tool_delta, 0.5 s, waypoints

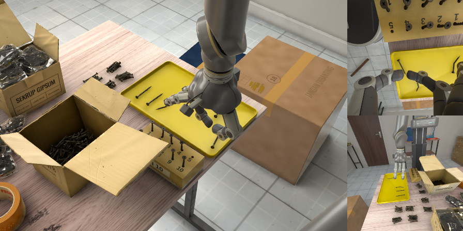R 118 685 628, 5 100 7, -66 -2 75, 6, tips 0 -15 158, 30 124 157, 0 13 160, -30 125 157. Camera 1487, 3 72 70, 100 -4 0

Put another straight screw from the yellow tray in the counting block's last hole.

R501491511501500500499t500500500i500500500m500501501r500500500
